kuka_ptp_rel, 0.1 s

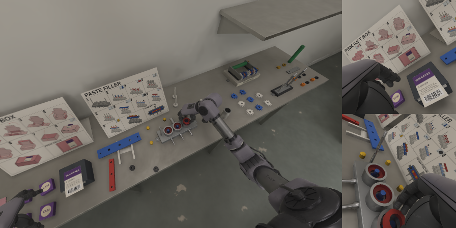R joints 8 27 107 48 -81 -27, 492 -333 83, -2 1 -100, 78 62 -1, 36, tips 15 20 124, 23 71 125, 5 71 125, -12 43 56, -28 40 51. L joints 2 39 134 31 -92 26, 443 359 216, 0 0 -100, -100 0 0, 96, tips 15 12 123, 26 -105 124, 5 -106 125, -16 -106 122, -40 -102 103. Torso joints 527. Base. Head -34 58. Camera 217 -38 776, 44 -30 -85, -56 -83 0

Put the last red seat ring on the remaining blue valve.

R: PTP_REL {A1 -0.10, A2 -0.13, A3 -0.17, A4 -0.10, A5 0.18, A6 -0.19}
R: GRIP(21.0)
L: PTP_REL {A1 -0.01, A2 0.06, A3 0.00, A4 0.03, A5 0.03, A6 0.03}
